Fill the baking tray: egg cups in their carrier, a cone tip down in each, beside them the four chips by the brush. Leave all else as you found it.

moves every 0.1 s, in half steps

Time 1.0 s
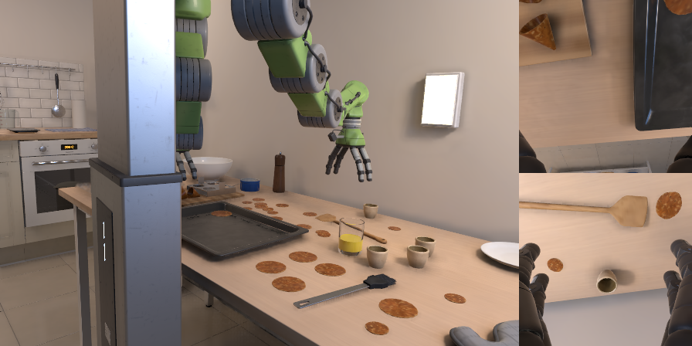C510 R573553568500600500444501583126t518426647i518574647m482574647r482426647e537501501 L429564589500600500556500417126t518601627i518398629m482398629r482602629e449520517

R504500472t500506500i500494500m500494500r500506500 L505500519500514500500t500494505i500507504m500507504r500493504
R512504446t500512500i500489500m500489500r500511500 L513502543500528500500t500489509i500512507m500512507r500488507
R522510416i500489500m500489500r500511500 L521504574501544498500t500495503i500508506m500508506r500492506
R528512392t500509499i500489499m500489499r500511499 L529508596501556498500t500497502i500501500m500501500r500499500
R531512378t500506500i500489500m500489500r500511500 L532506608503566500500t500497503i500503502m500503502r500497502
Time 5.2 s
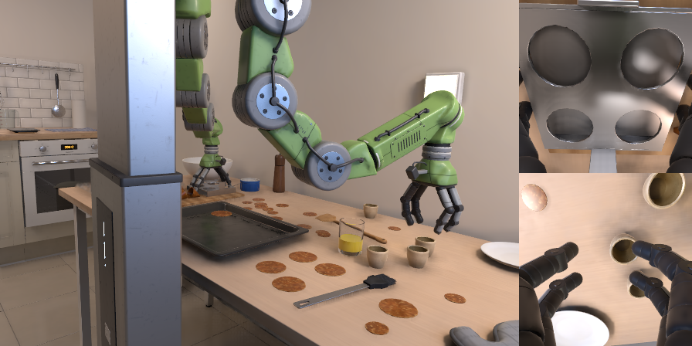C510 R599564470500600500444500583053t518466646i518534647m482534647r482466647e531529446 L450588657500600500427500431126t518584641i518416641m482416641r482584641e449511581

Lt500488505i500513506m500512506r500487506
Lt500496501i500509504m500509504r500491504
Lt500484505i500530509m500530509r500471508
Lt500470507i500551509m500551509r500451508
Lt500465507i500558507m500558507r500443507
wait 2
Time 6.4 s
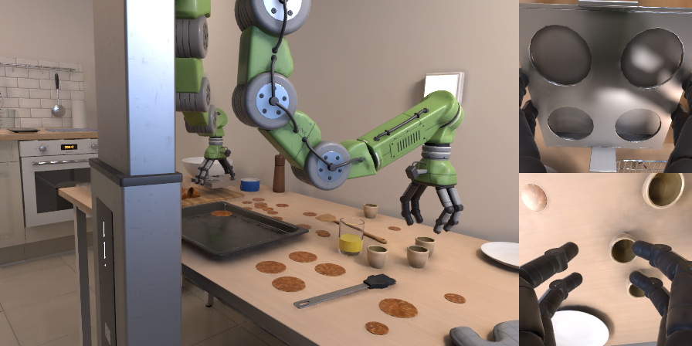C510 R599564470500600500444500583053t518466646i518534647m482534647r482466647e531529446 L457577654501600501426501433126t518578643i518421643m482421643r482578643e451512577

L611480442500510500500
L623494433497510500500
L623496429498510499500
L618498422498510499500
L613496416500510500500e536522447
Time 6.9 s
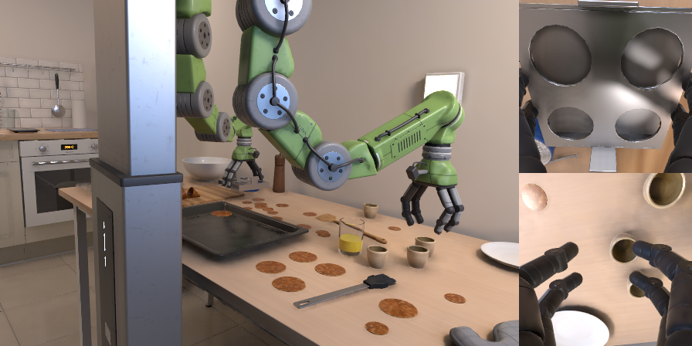C510 R599564470500600500444500583053t518466646i518534647m482534647r482466647e531529446 L487577636500600500420500439126t518578643i518421643m482421643r482578643e462518564

L608496406500510500500e533524444
L603496400498512499500
L595496394498512499500
L588496389500512497500
L579498382498512499500
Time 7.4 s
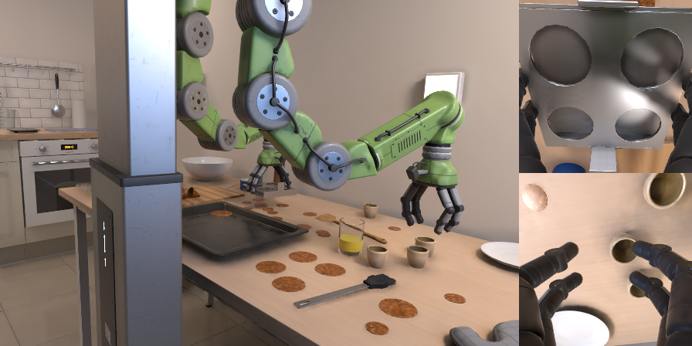C510 R599564470500600500444500583053t518466646i518534647m482534647r482466647e531529446 L512577610500600501415501448126t518578643i518421643m482421643r482578643e468523548

L573496377498512499500
L562496371498512499500
L552498368498512499500
L541498365498512499500e480510444
L531498362498512499500e473510446
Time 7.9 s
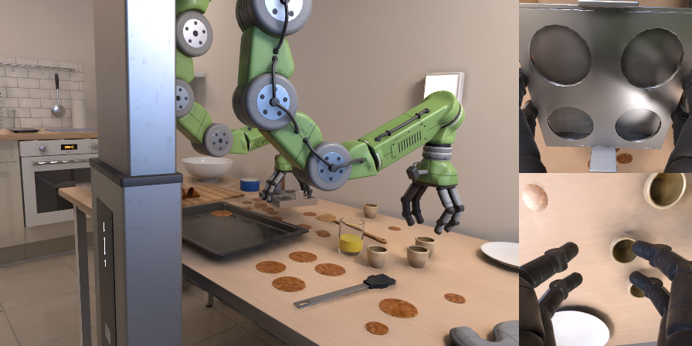C510 R599564470500600500444500583053t518466646i518534647m482534647r482466647e531529446 L526577577500600501410501457126t518578643i518421643m482421643r482578643e465525532

L518498359497514498500e465508450
L505498357496514499500e457504454
L489498357497514500500t500465507r500446506
L476498360498514499500
L465500369498514499500
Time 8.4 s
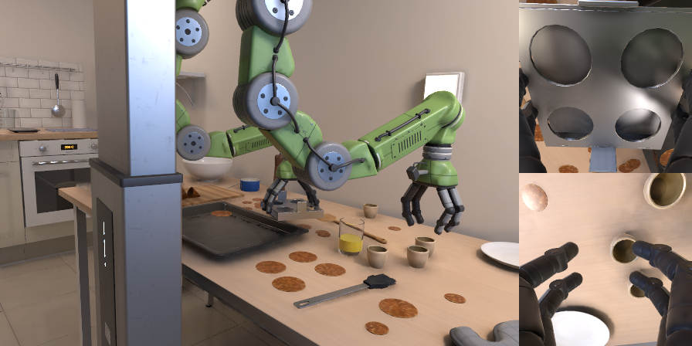C510 R599564470500600500444500583053t518466646i518534647m482534647r482466647e531528446 L525577541501600501405501468126t518578643i518421643m482421643r482578643e453527520

L459498377497514500500
L458498394497512500500
L462498415497510500500
L469500438497508500500
L479498458497506500500
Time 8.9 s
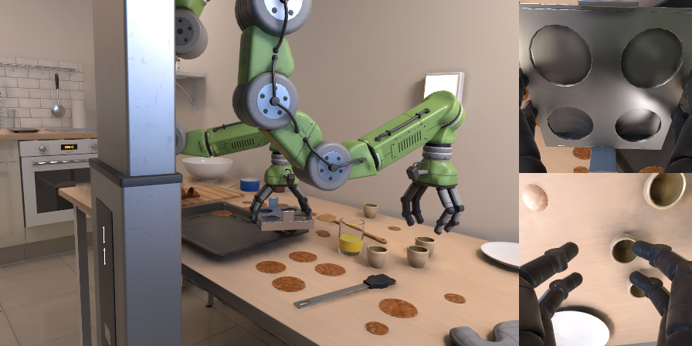C510 R599564470500600500444500583053t518466646i518534647m482534647r482466647e531528446 L516577518501600501403501477126t518578643i518421643m482421643r482578643e439525518

L489498479
hold
hold
hold
L498498499498500499500
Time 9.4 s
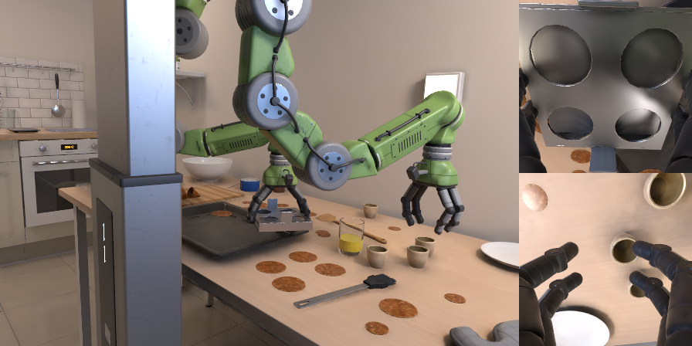C510 R599564470500600500444500583053t518466646i518534647m482534647r482466647e531528446 L515577517501600500403501478126t518578643i518421643m482421643r482578643e438524519

hold
B499502503
B498507514
B495513529
B492520544
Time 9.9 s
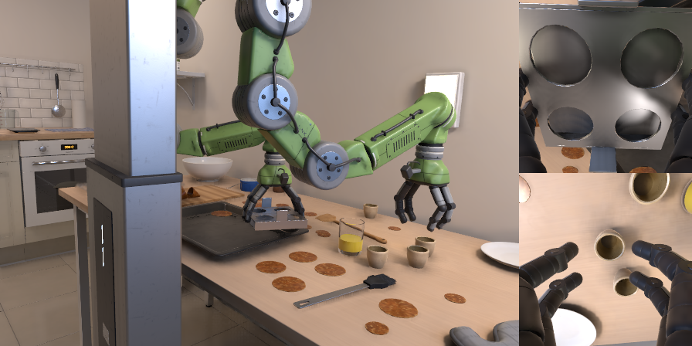C510 R596565479500600501440499580053t518466646i518534647m482534647r482466647e529529450 L510577521501600500404501472126t518578643i518421643m482421643r482578643e434524520

B490527557
B488532567
B486534574
B486535576
B486534575
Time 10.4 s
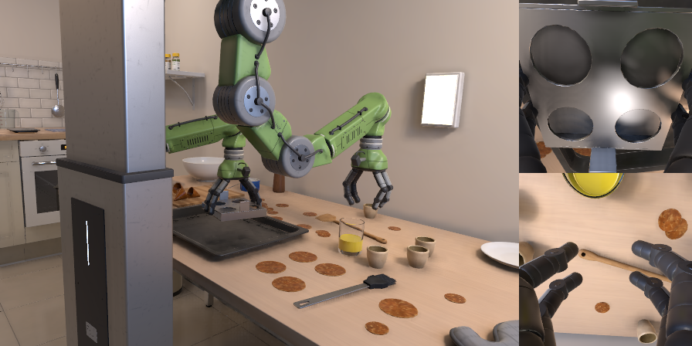C510 R573564522500600500422500562053t518466646i518534647m482534647r482466647e517528476 L478577542501600500414501449126t518578643i518421643m482421643r482578643e407524521

B487532570
B488529563
B491524552
B493518538
B496511523
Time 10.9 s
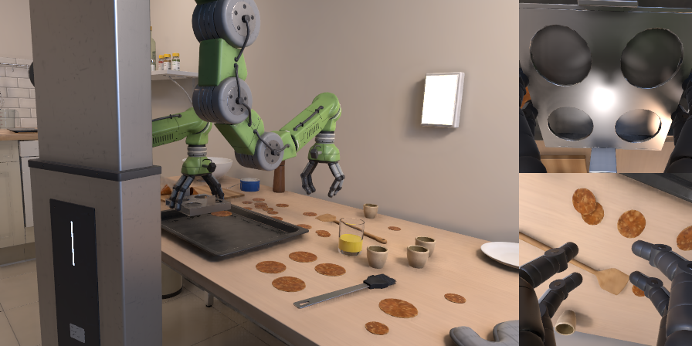C510 R548564550500600500411500546053t518466646i518534647m482534647r482466647e501528496 L452577551502600500425501434126t518578643i518421643m482421643r482578643e384524517

hold
hold
hold
Lt500464507i500555507r500447507
hold
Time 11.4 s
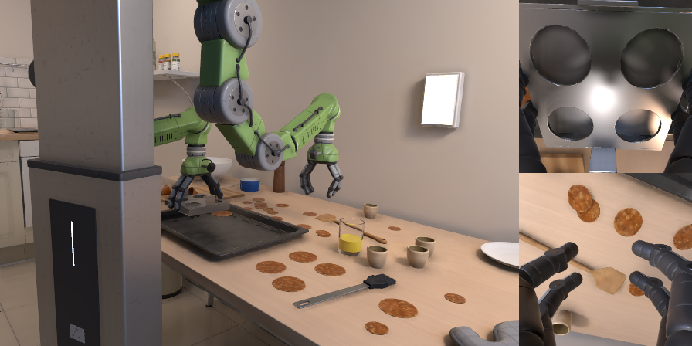C510 R548564550500600500411499546053t518466646i518534647m482534647r482466647e500528497 L452577551501600500425501433126t518578643i518421643m482421643r482578643e383524516

hold
L497516498
L502536497
L502548497
L502546497
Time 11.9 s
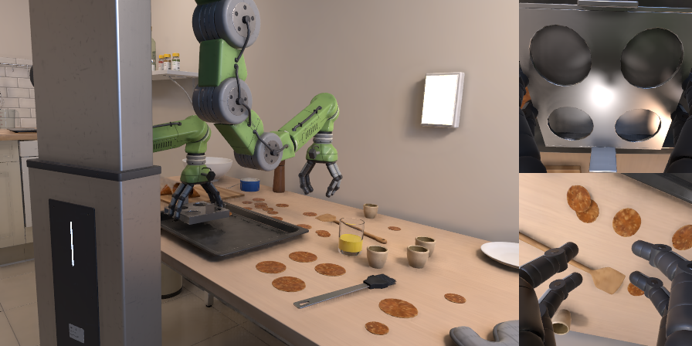C510 R548564551500600500411500546053t518466646i518534647m482534647r482466647e499529497 L452585551501600500425501433126t518578643i518421643m482421643r482578643e383526516

L500536497
L497524498t500473507i500541508m500541508r500460508
L497512498t500491503i500514505m500513505r500487505
L498506499t500501500i500499500m500499500r500501500
Lt500501500i500499500m500499500
Lt500501500i500499499m500499499r500501499
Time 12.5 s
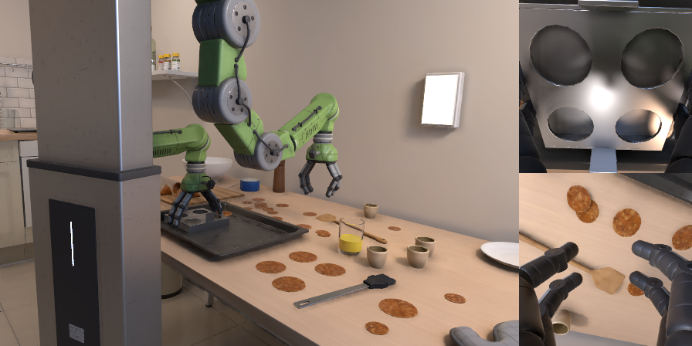C510 R548564551500600500411500546053t518466646i518534647m482534647r482466647e499529497 L452590551501600500425501433126t518581642i518418642m482418642r482581642e382528516

L498500499t500501500i500499499m500499499r500500499
Lt500505497i500495496m500495496r500504496
Lt500511491i500488491m500488491r500512491
Lt500509493i500490493m500489493r500514491
L497500500t500504497i500495496m500494496r500508495
L496502499i500501501m500500501r500501500
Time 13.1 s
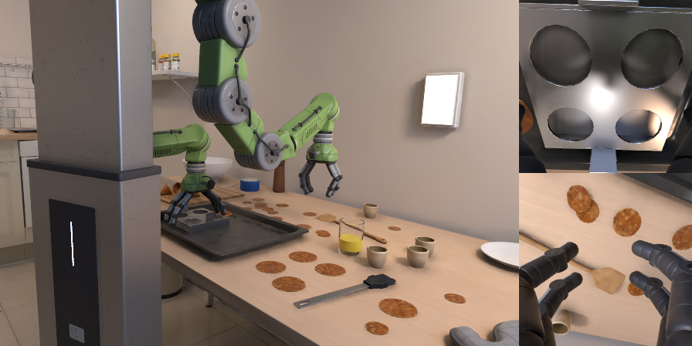C510 R548564551500600500411500546053t518466646i518534647m482534647r482466647e499529497 L452590551501600500425501433126t518591635i518408634m482407634r482593634e382528516

Lt500498502i500503503m500504503r500497503
Lr500496503
hold
hold
R519500482500494500500 L498472503
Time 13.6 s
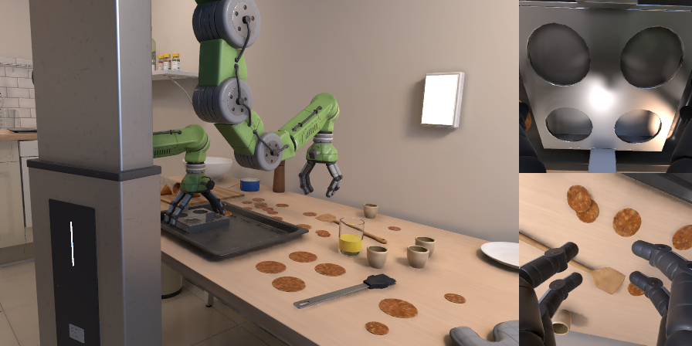C510 R548564551500600500411500546053t518466646i518534647m482534647r482466647e499529497 L452591551501600500425501433126t518589637i518411637m482411637r482589637e382528516

R543504460500486500500e510486487 L493446509500502500500t500497502i500505503m500504503r500497502e503496500
R570506435500478500500 L475436542500508500500t500491506i500510507m500510507r500492506
R587508420501472498500 L456442577500514500500t500488508i500514508m500513508r500488508
R599508412501468498500 L443452600499518502500t500488507i500513507m500514507r500488507
R603508410500468497500 L440456610502520501500t500490504i500514504m500514504r500487505
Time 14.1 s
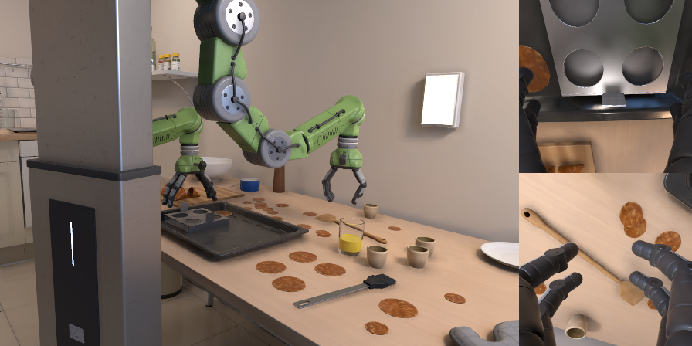C510 R566566535499600501404499527053t518466646i518534647m482534647r482466647e506526493 L444577565502600499420501440126t518578645i518423645m482422644r482579644e385526515

R603508410500468497500 L435460614503520502500t500492502i500511502m500512502r500488503
R601508409500466497500 L430462610503520502500t500494501i500511501m500510501r500490502
R601508409500466497500 L422466607500522503500t500496500i500512500m500512500r500489500
R601508409500468497500 L413472602500522503500t500496500i500511500m500512500r500488500
R599508412500468497500 L407476597503524502500t500492500i500511500m500512500r500489500
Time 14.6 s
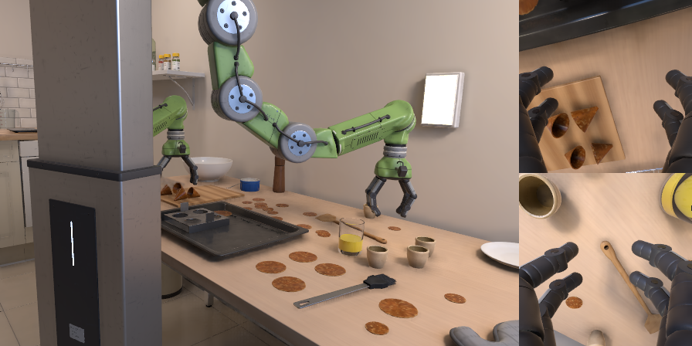C510 R593569512499600501400499498053t518466646i518534647m482534647r482466647e521521488 L426568593501600499410501456110t518568647i518441647m482441647r482561647e394525525

R592506417500470497500 L402480594503524502500t500490500i500511500m500512500r500488500
R570502435500476497500 L396486589502526501500t500490500i500511500m500512500r500488500
R546500457500484497500 L392490584502526501500t500491500i500511500m500512500r500488500
R522498479 L390494577503524502500t500491500i500512500m500512500r500488500
L396496566503524502500t500491500i500510500m500505500r500488500
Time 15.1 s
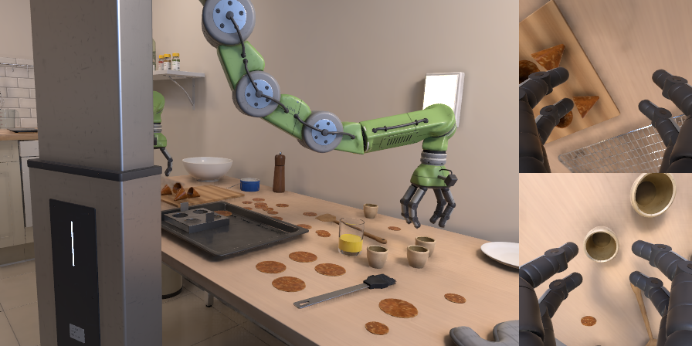C510 R610571497499600501402499480053t518466646i518534647m482534647r482466647e534514484 L400565615501600499403501477080t518553647i518457647m482458647r482544647e394524541

R497498498500500497500 L416498549502518501500t500490500i500505500m500505500r500495500
L442498533500512503500t500490500i500504500m500503500r500495500
R498498499 L469498517t500490500i500502500
Lt500501500i500503500m500502500r500497500
L498500499502502501500t500493499i500514498m500515498r500485498
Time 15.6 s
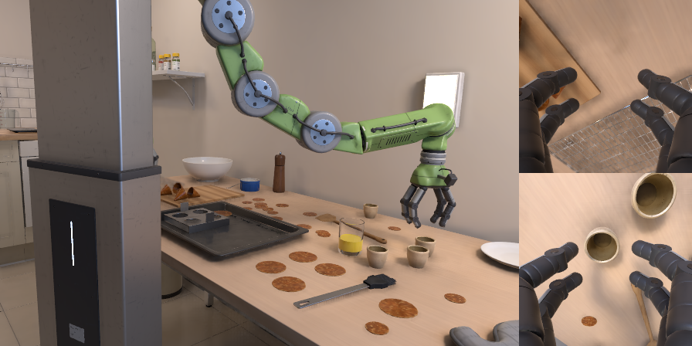C510 R610570497500600500402500480053t518466646i518534647m482534647r482466647e534515484 L387564623500600499401500487060t518540647i518464647m482463647r482536647e391523549

Lt500498500i500501500m500501500r500499500
Lt500493499i500506499m500507499r500494499
Lt500499500i500493501m500493501r500507501
Lt500499500
R497498500
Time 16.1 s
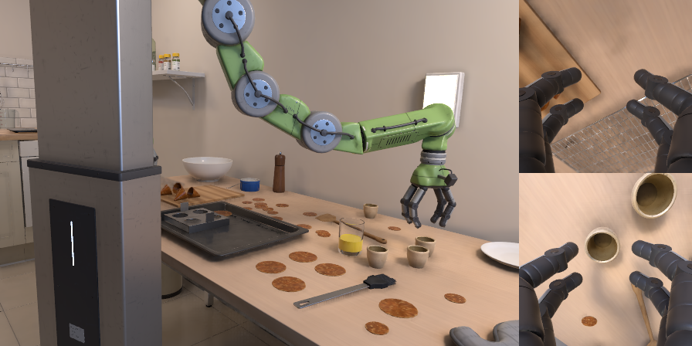C510 R610570497500600500402500480053t518466646i518534647m482534647r482466647e534515484 L387565623500600500401500488053t518536646i518466647m482466647r482533647e391523549

R496498502
hold
hold
hold
R503526500
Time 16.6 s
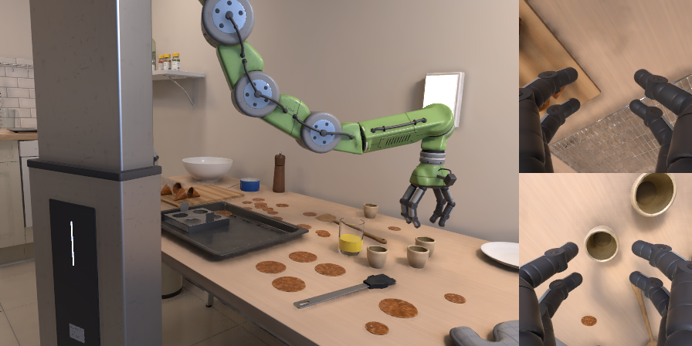C510 R609571498500600501402500480053t518466646i518534647m482534647r482466647e534515484 L387565623500600500401500488056t518536646i518464647m482464647r482536647e391523549

R506556499498500499500
R504566498
R503554500t500502500i500497500m500497500r500503500
R498534499t500508500i500491500m500491500r500509500
R498514499t500512500i500488500m500488500r500512500
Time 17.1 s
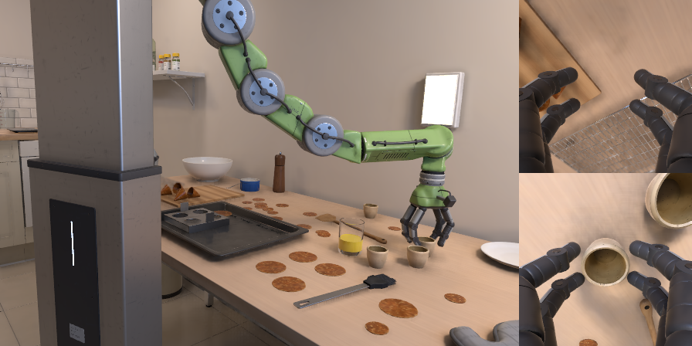C510 R611584498500600500402500480044t518470646i518530647m482530647r482470647e535516485 L387565623500600500401500488056t518536646i518464647m482464647r482536647e391523549

R498502499t500512500i500488500m500488500r500512500
Rt500503500i500495499m500495499r500505499
Rt500503499i500493498m500493498r500506498
hold
R497494500i500496499m500496499r500504499
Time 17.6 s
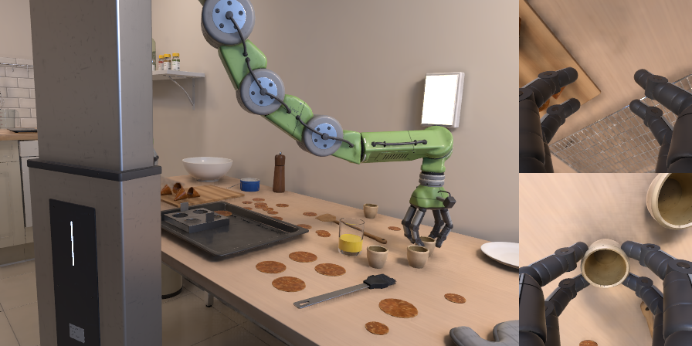C510 R611584498500600500402500480032t518476646i518523646m482523646r482477646e535517485 L387565623500600500401500488056t518536646i518464647m482464647r482536647e391523549

R494472501m500497499
R486450505500498500500
R453448525500494500500i500496499r500504499
R413464547500490500500i500495499m500495499r500505499
R388480563499488502500t500504499i500494499
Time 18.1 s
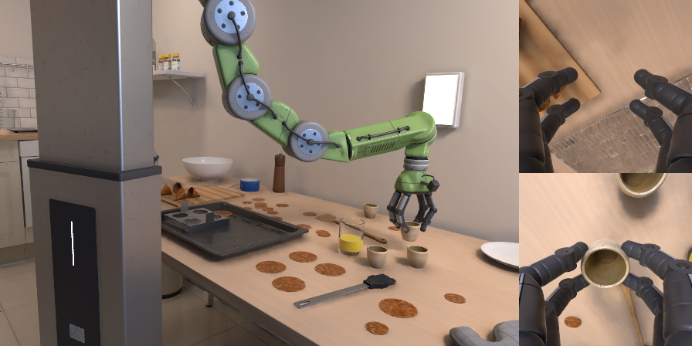C510 R599575504501600500403501475032t518476646i518524646m482523646r482477646e526520486 L387564623500600500401500488056t518536646i518464647m482464647r482536647e391523549

R383488566500486503500i500494498r500506498
R380494567500486503500
R381496565500486503500
R379496561500486503500m500495499 L500498497
R378496557500486503500
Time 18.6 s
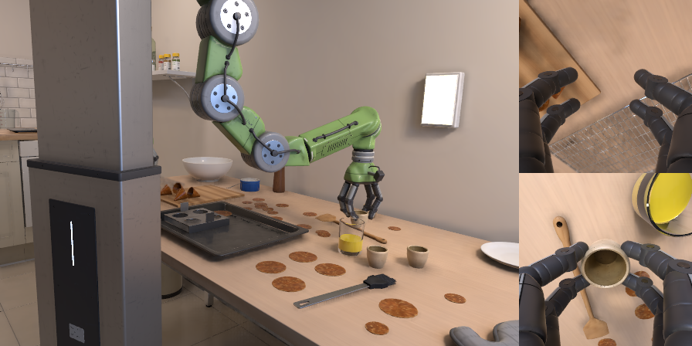C510 R569573521501600500407501463031t519476646i518523646m482523646r482477646e503527487 L387565623500600500401500488056t518536646i518464647m482464647r482536647e391523549

R376496553500486503500
R375498550500486503500
R372498548500486503500
R370498544500486503500
R370498541500486503500
